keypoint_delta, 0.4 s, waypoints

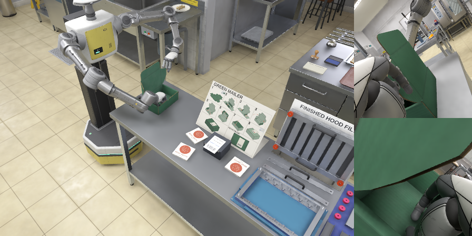R -120 1237 1468, 11 97 20, 48 -23 85, 3, tips 18 37 122, 18 66 124, 7 47 80, -11 43 71. L -87 1123 1709, -18 89 -41, 36 45 82, 39, tips 13 -13 128, 16 -88 130, 7 -47 80, -11 -44 71. Base. Camera 1245, 0 68 73, 100 1 0

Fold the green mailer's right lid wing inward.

R499516501493503488508495515t497484506i499500500m500500501r500500501 L536499451489499500478503516t500500500i500500500m500500500r500500501 B500500500
